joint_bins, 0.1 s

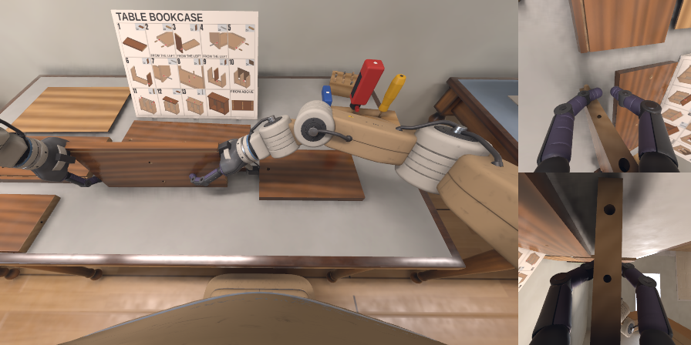R joints 71 5 -81 80 -37 1 -28, 392 163 63, 1 85 -52, -100 1 0, 10, tips 0 -12 145, 0 15 146. L joints 91 79 -92 117 -63 -12 -57, 410 419 43, 42 -11 -90, 91 -1 42, 11, tips 0 17 146, 0 -11 145. Torso joints 404. Base. Head 1 55. Camera 102 3 481, 57 0 -82, 1 -100 0

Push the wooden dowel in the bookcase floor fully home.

128 127 128 127 128 128 128 0 128 128 128 128 128 128 128 127 128 129 127 127 130 47 128 128 128 128 127 128 128 128 128 128 128 128
